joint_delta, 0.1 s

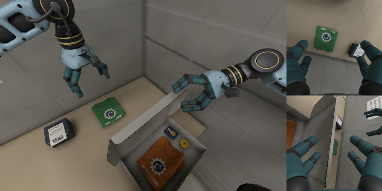R joints 55 83 -47 124 142 -65 -35, 366 -146 391, -6 86 -50, 42 48 77, 60, tips 19 -39 131, 19 37 131, -19 37 131, -19 -37 131. L joints 105 44 -80 103 -74 108 -158, 439 165 410, 0 0 -100, -76 65 0, 99, tips 19 57 131, 19 -57 131, -19 -57 131, -19 57 131. Torso joints 781. Base. Head -3 49. Camera 131 -5 678, 66 -3 -75, -5 -100 0

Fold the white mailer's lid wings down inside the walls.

R443538474555540597451490t500506499i500492499m500491499r500508499 L500499500499499500499500i500500500 B500500500
